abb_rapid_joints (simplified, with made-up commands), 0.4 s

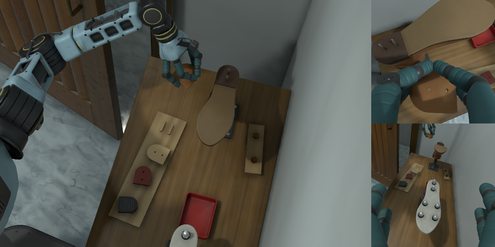R joints 43 28 -20 88 107 -91 15, 493 -77 411, -14 92 -36, 93 25 26, 112, tips 19 -66 131, 19 66 131, -19 66 131, -19 -66 131. L joints -32 46 65 99 78 -90 48, 331 603 295, 53 -13 -84, -22 -97 1, 0, tips 19 7 130, 19 -7 131, -19 -39 131, -19 39 131. Torso joints 795. Base. Camera 602 -181 1706, -14 41 -90, 92 39 3
T_ROB_R: MoveAbsJ [42.8,28.1,-20.5,88.0,106.7,-91.4,14.9], v10, fine, tool0;
T_ROB_R: g_MoveTo 111.7;
T_ROB_R: Set_thumb [18.6,-65.8,131.2];
T_ROB_R: Set_index [18.6,65.7,131.2];
T_ROB_R: Set_middle [-18.6,65.7,131.2];
T_ROB_R: Set_ring [-18.6,-65.7,131.2];
T_ROB_L: MoveAbsJ [-32.3,46.0,64.7,98.7,78.3,-90.0,48.2], v10, fine, tool0;
T_ROB_L: g_MoveTo 0.0;
T_ROB_L: Set_thumb [18.6,6.5,130.3];
T_ROB_L: Set_index [18.6,-6.7,130.6];
T_ROB_L: Set_middle [-18.6,-38.5,130.8];
T_ROB_L: Set_ring [-18.6,38.6,130.8];
Set_torso [794.9];
Set_base [0.0,0.0,0.0];

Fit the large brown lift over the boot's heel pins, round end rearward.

T_ROB_R: MoveAbsJ [42.7,28.1,-20.5,88.0,106.7,-91.4,14.8], v10, fine, tool0;
T_ROB_L: MoveAbsJ [-28.6,49.1,61.8,92.8,69.8,-81.1,62.4], v150, fine, tool0;
T_ROB_L: Set_thumb [18.6,4.5,129.7];
T_ROB_L: Set_index [18.6,-3.8,128.6];
T_ROB_L: Set_middle [-18.6,-32.5,130.3];
T_ROB_L: Set_ring [-18.6,32.6,130.3];
Set_base [-0.2,0.1,0.0];
